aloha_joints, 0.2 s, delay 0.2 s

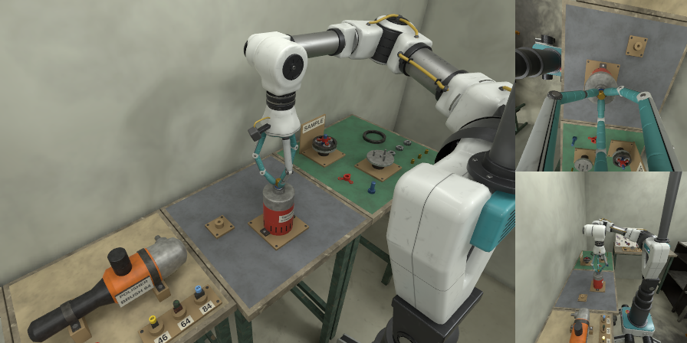R joints 106 23 -87 109 -79 94 -75, 405 29 163, 0 0 -100, 95 -33 0, 12, tips 0 -12 198, 11 6 199, -11 6 199. Torso joints 272. Camera -57 424 662, 64 -46 -61, -60 -80 -2
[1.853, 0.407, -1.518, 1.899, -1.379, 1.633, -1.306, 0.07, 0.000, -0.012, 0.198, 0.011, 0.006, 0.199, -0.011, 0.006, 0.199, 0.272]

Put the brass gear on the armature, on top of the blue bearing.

[1.851, 0.406, -1.520, 1.900, -1.383, 1.630, -1.305, 0.09, 0.000, -0.014, 0.198, 0.012, 0.007, 0.199, -0.012, 0.007, 0.199, 0.272]
